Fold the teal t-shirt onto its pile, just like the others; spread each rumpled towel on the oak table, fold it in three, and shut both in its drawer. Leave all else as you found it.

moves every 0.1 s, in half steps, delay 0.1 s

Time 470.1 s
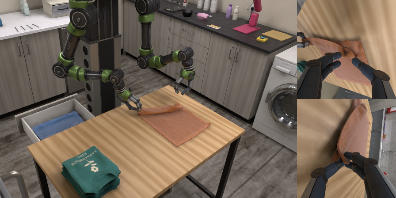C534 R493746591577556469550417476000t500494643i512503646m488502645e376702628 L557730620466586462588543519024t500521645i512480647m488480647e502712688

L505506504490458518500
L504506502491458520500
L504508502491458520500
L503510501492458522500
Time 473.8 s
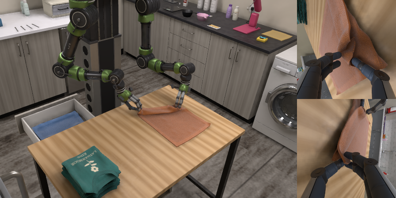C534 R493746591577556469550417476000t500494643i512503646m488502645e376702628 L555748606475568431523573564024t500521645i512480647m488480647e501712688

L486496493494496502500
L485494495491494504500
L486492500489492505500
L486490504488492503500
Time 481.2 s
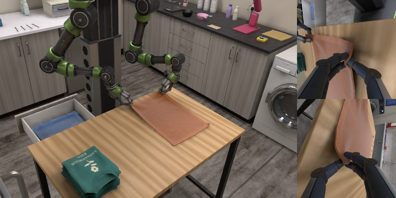C534 R479748605579558482556419484000t500494643i512503646m488502645e360693623 L532747644446575461556566549000t500507646i512497647m488496647e480710701

hold
hold
hold
R498502501500498504500 L499504503
R496506500503498508500 L500508504
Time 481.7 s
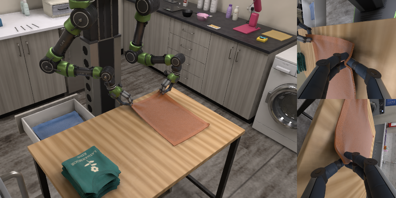C534 R479748606579558482556419484000t500494643i512503646m488502645e360693623 L532748644446575461556566549000t500507646i512497647m488496647e480710701

R494508502503500512500 L500512507
R494510502503500512500 L500512507
R494510502503500515500 L500514507
R494512502503500515500 L500514507502500499500
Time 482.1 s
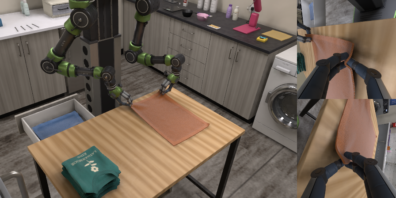C534 R479749606576562483560422483000t500494643i512503646m488502645e361694624 L532749645446575461556566549000t500507646i512497647m488496647e480710702

R495510503503500515500 L500512507
R495510503503500512500 L500510504
hold
L499504503
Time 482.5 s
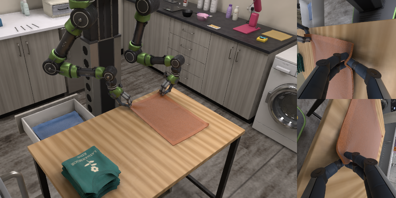C534 R478751606571568484566427482000t500495643i512503646m488502645e364696623 L532751646446575462557566550000t500507646i512497647m488496647e479709702

hold
hold
L500500500
hold
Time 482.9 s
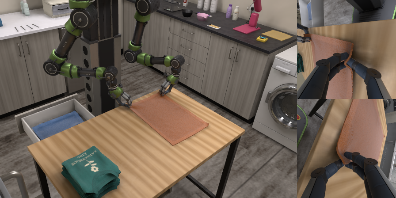C534 R477751606570570485567428482000t500495643i512503646m488502645e365696624 L532752646446575462557566550000t500507646i512497647m488496647e479709702

Rt500525484i500478487 Lt500478488i500518491
R500498500t500515491i500488493m500491494 L499498498t500487493i500509495m500509495
R502496499t500496499i500507499m500509500 L497496499t500505498i500492499m500492499
R502494499t500481503i500521501m500519502 L497494499t500517500i500480500m500481500
R502492499t500477503i500523501m500522502 L497492499t500520500i500478500m500478500
R499492498t500478503i500522501m500522502 L500492500t500517501i500481500
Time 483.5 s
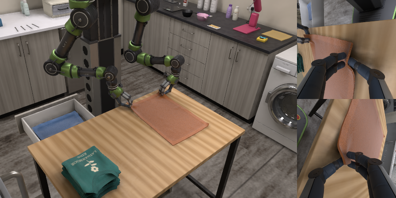C534 R478751606570570485567428482009t500486644i512513646m488512645e365697624 L532751646446575462557566550012t500515645i512487647m488486646e479709702

R497492499t500491501i500510501m500511501 L503492501t500508500i500491500m500492500
R493492500t500498500i500502500m500504500 L505492504i500497500
R488492500i500498500m500499500 L509492506i500501500
R486492500t500501500 L511492510t500500501i500501500
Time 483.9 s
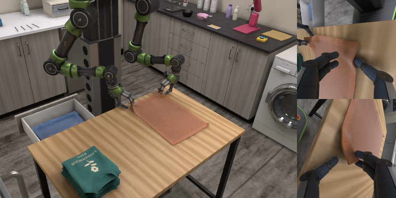C534 R477750606570570485567428482037t500472645i512527647m488527647e365696624 L532750646446575462557566550036t500527645i512474647m488474646e479709702

R483492499 L512494511
R481494500t500501500 L513494513t500499500
R479494501 L513496513
R479494501 L516496514
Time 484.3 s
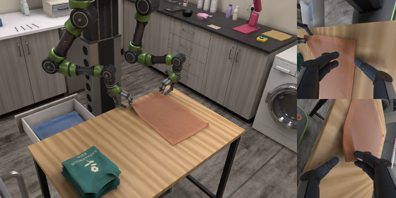C534 R474748606570570485567428482035t500473645i512525647m488525647e363695625 L534749647446575462557566550035t500527646i512475647m488474646e479710701

R479494501 L516496514
hold
L507498507
R496500500
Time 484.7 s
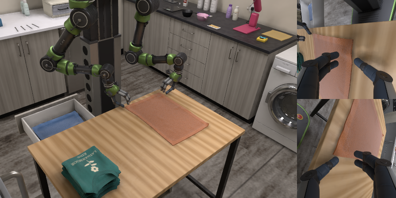C534 R471748606570569485567428482035t500473645i512525647m488525647e360692627 L536748649446575462557566550034t500526645i512475647m488474646e480710699

hold
hold
L500500500
R500500500500498500500 L500500500499502498500
R503496501497494499500 L499496498498504494500
